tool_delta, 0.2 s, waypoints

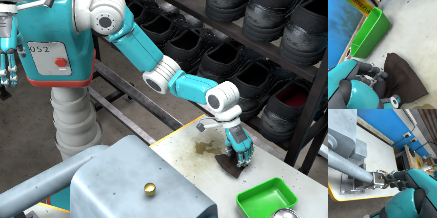R -251 442 524, 0 100 0, 0 0 -100, 63, tips 10 -8 81, 14 69 82, 3 70 83, -8 70 80, -19 69 68. L 179 780 583, 1 100 -2, -56 2 83, 27, tips 10 -13 82, 14 -50 83, 3 -50 82, -8 -45 80, -18 -46 72. Camera 1550, 0 72 69, 100 -1 0

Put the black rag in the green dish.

R500500500500500500500 L518512501500500500501t500501500m500500500r500500500l500500500
